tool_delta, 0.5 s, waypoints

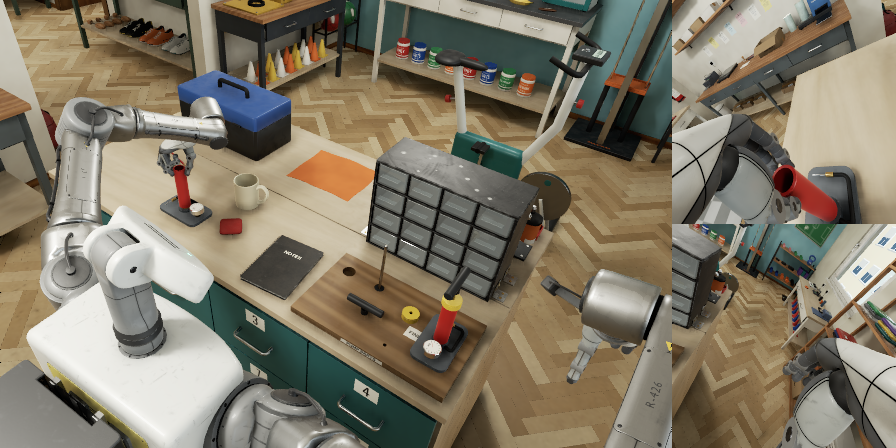R 455 663 495, -1 100 0, 81 1 59, 104, tips 9 -10 133, 25 112 135, 7 113 135, -11 113 131. L -420 868 1264, 0 100 0, 100 0 -6, 27, tips 15 -29 134, 26 -73 136, 6 -72 135, -11 -47 60. Base. Camera 1026, 4 64 77, 100 -6 0

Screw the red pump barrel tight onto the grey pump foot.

R500499500 L502499501500501609485t500473491i498517495m500512495r500501500 B500500500
